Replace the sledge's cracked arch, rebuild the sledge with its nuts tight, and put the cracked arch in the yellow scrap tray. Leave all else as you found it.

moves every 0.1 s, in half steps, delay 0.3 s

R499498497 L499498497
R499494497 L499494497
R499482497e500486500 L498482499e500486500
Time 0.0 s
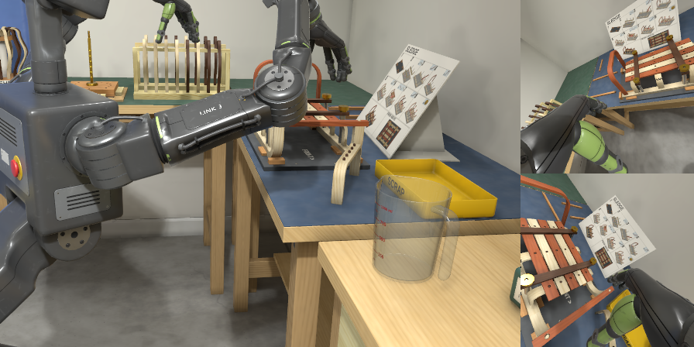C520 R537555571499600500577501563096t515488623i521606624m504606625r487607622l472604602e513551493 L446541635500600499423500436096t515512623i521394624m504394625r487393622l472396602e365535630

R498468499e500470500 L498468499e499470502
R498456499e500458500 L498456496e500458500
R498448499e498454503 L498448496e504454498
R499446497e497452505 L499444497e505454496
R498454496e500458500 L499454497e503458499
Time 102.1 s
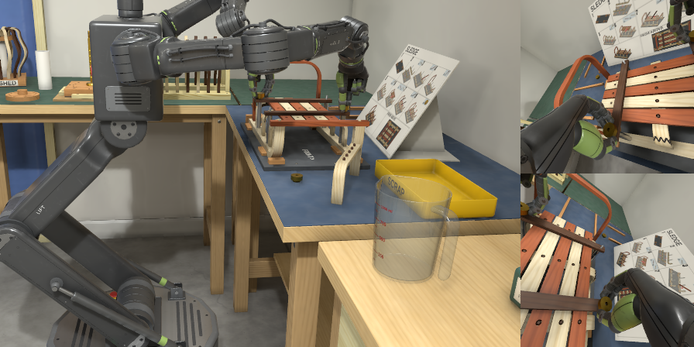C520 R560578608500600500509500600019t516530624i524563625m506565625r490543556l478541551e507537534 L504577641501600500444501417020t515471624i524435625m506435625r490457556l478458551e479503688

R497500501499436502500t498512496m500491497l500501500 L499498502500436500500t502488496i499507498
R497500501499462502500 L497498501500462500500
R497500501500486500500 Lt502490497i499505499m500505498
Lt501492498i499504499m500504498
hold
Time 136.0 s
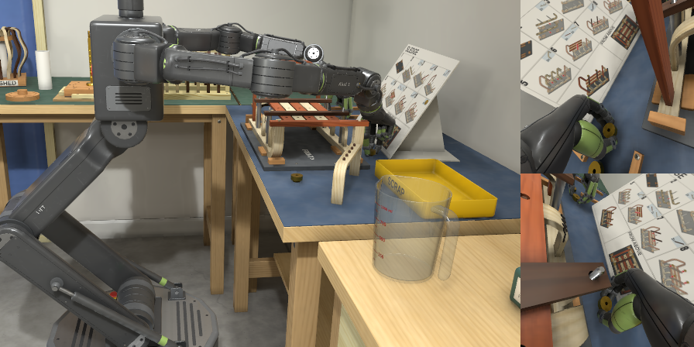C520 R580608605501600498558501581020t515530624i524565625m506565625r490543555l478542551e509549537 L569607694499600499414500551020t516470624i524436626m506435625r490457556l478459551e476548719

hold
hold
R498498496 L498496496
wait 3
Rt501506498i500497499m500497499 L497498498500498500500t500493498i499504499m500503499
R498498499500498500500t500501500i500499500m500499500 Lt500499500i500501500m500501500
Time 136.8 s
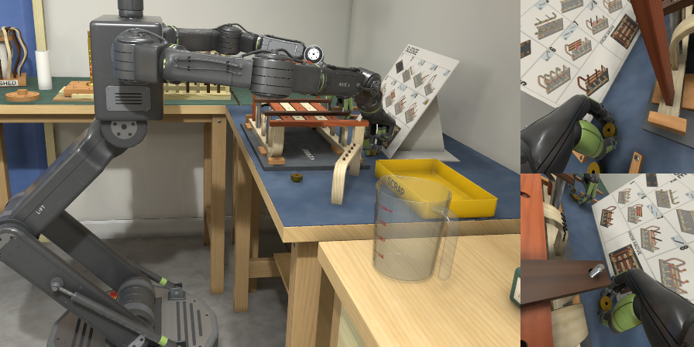C520 R580608605501600498558501581020t515530624i524565625m506565625r490543555l478542551e509549537 L569606694499600499414500551020t516470624i524436626m506435625r490457556l478459551e476548719

Rt500498500i500502500m500502500 L497496501t500502500i500498500m500498500
R497494501500502500500t500496500i500504500m500505500 L497492501t500504500i500496500m500496500
R497474501t500494500i500507500m500508500r500499502l500499501e500480500 L498480499t500507500i500491500m500492500r500501502l500501501
R498450499t500494500i499506500m500506500r500496504l501497503 L498468499500502500500m500494500r500503503l501503503e504484498
R497440498t500497500i499503500m500503500r500499505l500499504 L497462498t500503500i500496500m500497500r500502506l501502505e503478495
R496444499r500499503l500499503 L497466498r500501504
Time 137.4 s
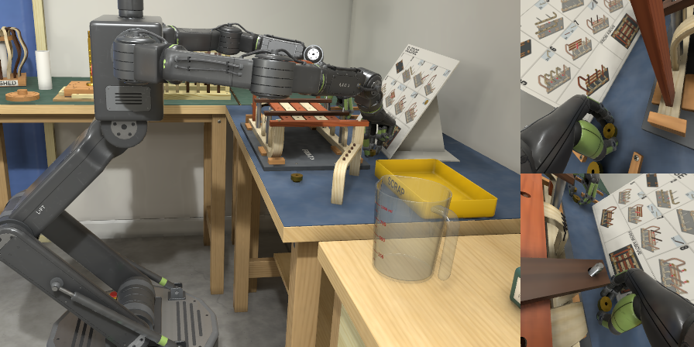C520 R580607605501600498559501581027t515526624i524568625m506568625r490543556l478542551e509547537 L569606694499600499414500551027t515474624i524433626m506432626r490457556l478459551e475547719

R498466499r500501504l500501504 L497482501i500501499
Rr500500504l501499504 Lr500500502l500500502
Rl501499504 L498498499r500500502
Rr500500502 Lr500500502l500500502
Lr500500502
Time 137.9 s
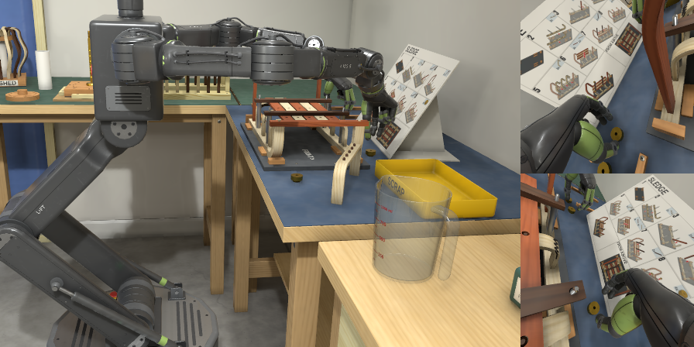C520 R580595605501600498559501581036t515522624i524572625m506573625r490541562l478540557e509541536 L569599694499600499414500551036t515479624i524428625m507427626r490460562l479461556e475544719

R496498499r500499501 Lt500504501i499495502m499504498
Lt500514502i497484503m499517487
Rr500499501 Lt500525500i495474500m499527469l501500501
Lt500527498i494475497m500523461r500500501
Lt500519497i494484496m501511468
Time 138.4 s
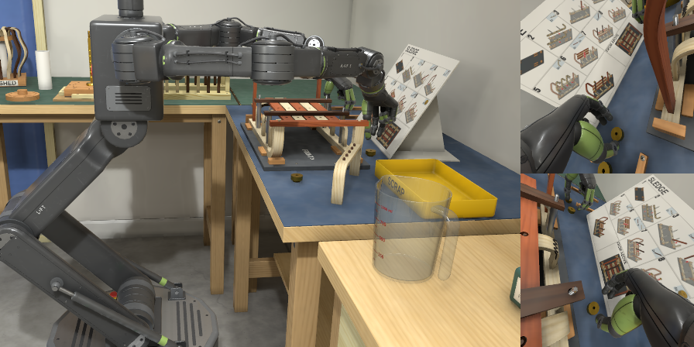C520 R580595605501600498559501581036t515522624i524572625m506573625r490541565l479539560e509542536 L569599694499600499414500551037t515480625i524426626m506428625r490460565l478461558e475543720

hold
Lt500503499
Lm500499496
hold
Rt500496501i499505501m500496498
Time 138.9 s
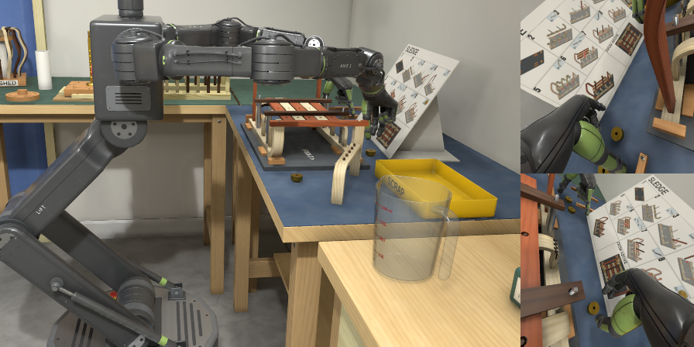C520 R580595605501600498559501581036t515522624i524572625m506573625r490540566l479539560e509542536 L569599694499600499414500551070t515511623i515395624m506458578r490460566l479461559e475543720

Rt500486502i497516502m499483487
Rt500475501i495526500m499475471
Rt501472498i494526497m500478457
Rt501480497i495516497m501489469
Ri497507498
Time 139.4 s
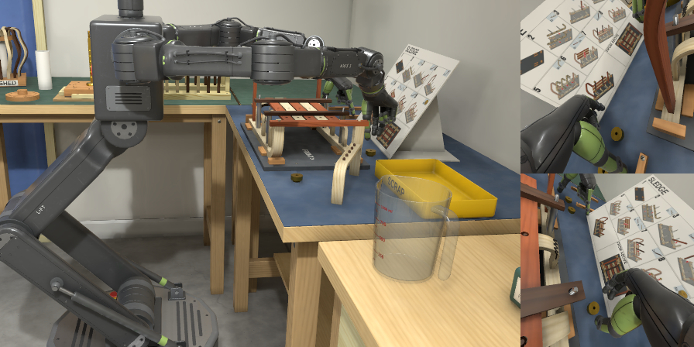C520 R580595605501600498559501581045t514512626i522584627m505560616r490540566l479539560e509542536 L569599694499600499414500551072t515512623i515394624m506456575r490460566l479461559e475543720

Rt500497499m500499494
Rm500500495
R496496499500498500500t500505501i500495501 L498492499500498500500t500490502i500505502
R490486500500494500500t500515501i500488501 L500468493500486500500t500484501i500511502
R483474503500490500500t500516498i500488500 L503440485500472500500t500485498i500511501
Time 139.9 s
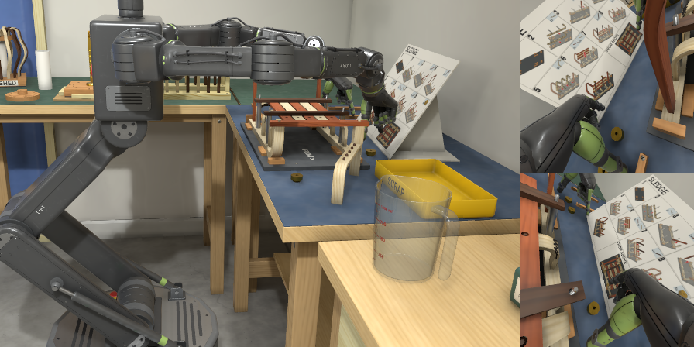C520 R580595605501600498559501581071t515488623i516604624m506543577r490540566l479539560e509542536 L569599694499600499414500551072t515512623i515394624m506456575r490460566l479461559e475543720

R473462504500484500500t499513495i499492498 L502424470501458498500t500490493i500512496
R468456505502478501500t500511488i500491487 L499424456500446500500t501490487i500510491
R463452504502476501500t501510485i501489482 L498428443500440500500t501490485i501513483e508418464
R462452506502474501500t501511488i501490485 L495436436500436500500t501488489i501511486
R457454507500474500500t500505494i501492494 L493442432500434500500t500495494i501510492
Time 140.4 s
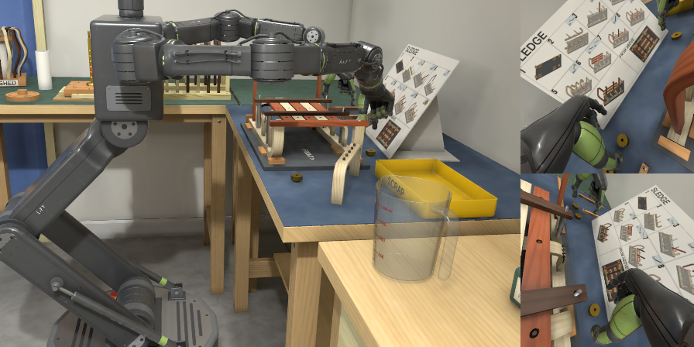C520 R576590606501600498550501586044t515507620i515588624m506543574r490540566l479539560e508539534 L569587690500600500404500529043t515493620i515412623m506456575r490460566l479461559e474531719

R452458506500474500500t500502498i500497499 L489446432500434500500t500497498i500503498
R449466504502474501500t500502499 L480452430500436500500
R446474501501474503500t500505499i500498499m500500498r500501498l500500499 L471458429500436500500t500496499i500502499m500500498r500500499l500500499e518452418
R441480498501474503500t500501500i500499500m500501500r500501500l501500500 L464464429500436500500t500501500i500501500m500500499r500500501l500500501e519468419
R439484494500474500500t500502500i500496499m500500499r500500499l500500499 L457468432500436500500t500498500i500504499m500500499r500500499l500500499e522486423
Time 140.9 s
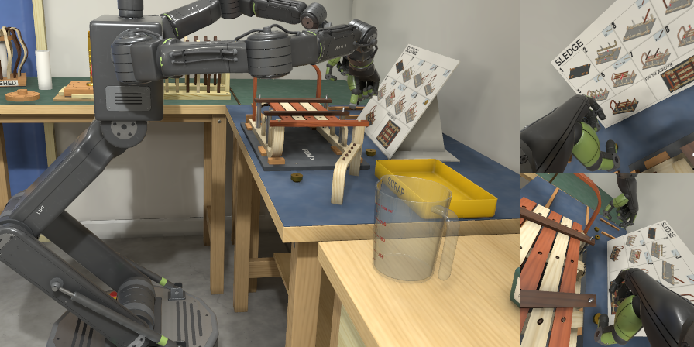C520 R565578608501600500528500596025t516518606i516574608m506543574r490540566l479539560e506537531 L568571672500600500405500469024t516481606i516426607m506456575r490460566l479461559e478513702

R437490493500474500500t500500501i500499501m500500501r500500501l500500501e488498475 L449478436500436500500t500495499i501506498m500500497r500500497l500500497
R437494493499476502500t500501500i500498500l500501500e489498478 L440488442499434502500t500499501i500500501m500500501r500500501l500500501
R440500493501476503500i500501500l500500501e489504478 L430504457497434501500t501499500i500500501m500500501r500500501l500500501
R441506494501476503500i500501500 L423516467497436501500t500502501i499497502m500500502r500500502l500500502
R451516493499480502500 L419526476499436502500t500501500i500498500e505498465
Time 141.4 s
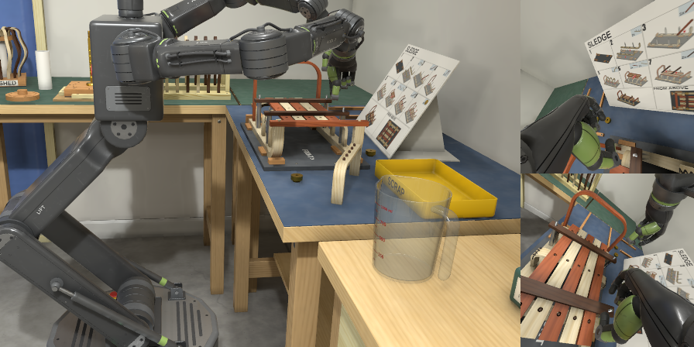C520 R549574606501600500504500600021t516522607i517571607m506543574r490540565l479539559e503536524 L557563654501600501439501421018t516476605i517432606m506456572r490460564l479461557e482506682

R462524496499486502500 L419534481499438502500e505502472
R478526497500492500500 L424542487499442502500e507510483
R487526501500494500500 L432554490498448503500e512520494
R494522501 L453556494498464503500e514524497
R499520502 L476552500499482502500
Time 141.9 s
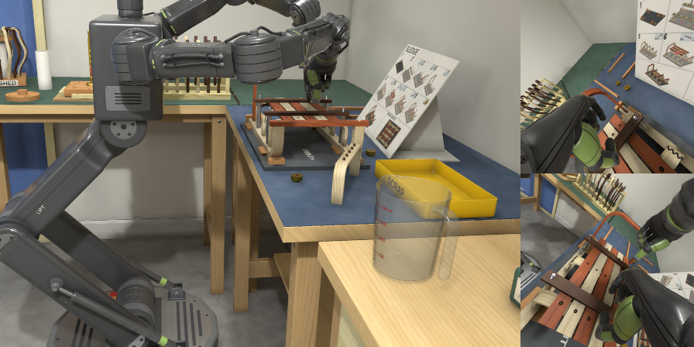C520 R536578604499600500486500599021t516522606i517572607m506543574r490541566l479539560e501539519 L537569646502600501493501400021t517478606i517428607m506457574r490460566l478461560e483506674

R497520501 L490546500
R497516501 L496536499e513528506
R497508501 L497520501497500501500
hold
hold
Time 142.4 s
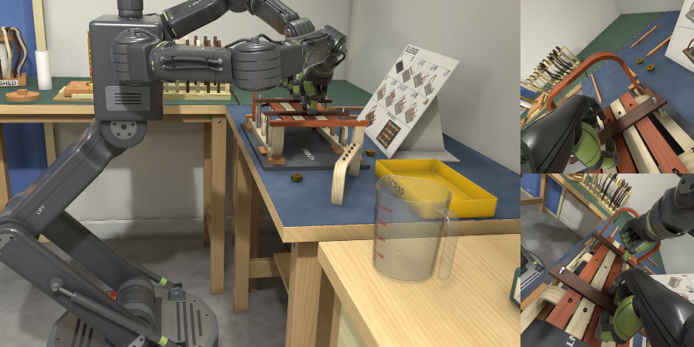C520 R536585604499600500484500599021t516522606i517572607m506543574r490541566l479539560e501542519 L528582645501600501516501401021t517478606i517428607m506457574r490460566l478461560e486512674

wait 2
R498498503
R499498504 L498498506
hold
R498498503
hold
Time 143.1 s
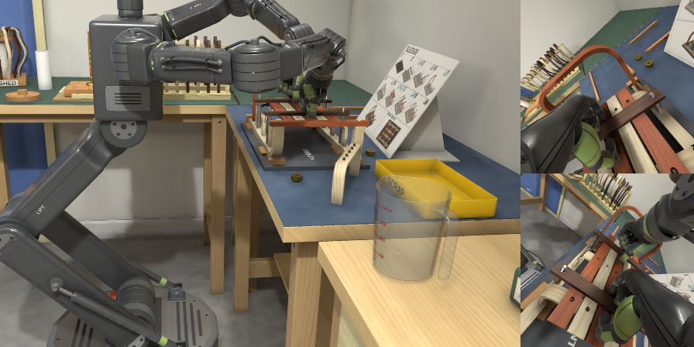C520 R536585604499600500484500599021t516522606i517572607m506543574r490541566l479539560e501542519 L528584644500600500516500401021t517478606i517428607m506457574r490460566l478461560e487513674

hold
Rt501506500i500494500 L497500501t501494500i501506500
Rt501512500i501488500 Lt501488500i501511500
Ri501488500 L499500502i501511500
Ri501495500 Lt500493500i500505500
Rt500496499i500499499l500500499 Lt500504499i500501499
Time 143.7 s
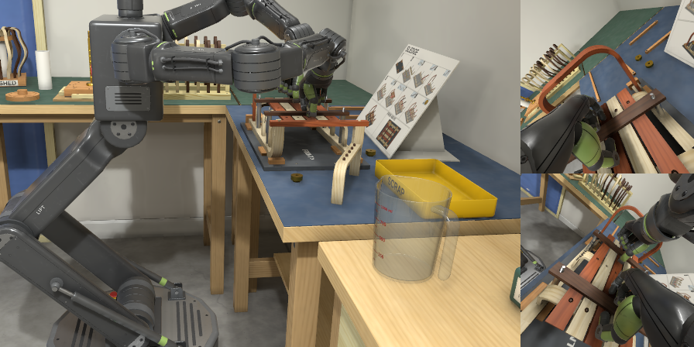C520 R536585604499600500484500599016t517525606i517569607m506543574r490541566l479539560e501542519 L528584645500600500516500401016t517475606i517431607m506457574r490460566l478461560e487513675

R499500502t500500497i501495496m500500498r500500498l500500498 Lt500501498i501505497m500500498r500500498l501499498
R499500502t501505496i502491495m500500497r500500497l501500497 Lt501496496i502509495m500500497r500500497
Rt501508497m500500497 Lt501493497m500500497r500500497l501500497
R497492501t501510497i502489497m500500497r500500497l501501497 L497492501t501490496i502511496m500500497r500500497l500500498
R497486501i502489496m500500497r500500497 L496486502m500500497r500500497l500500498
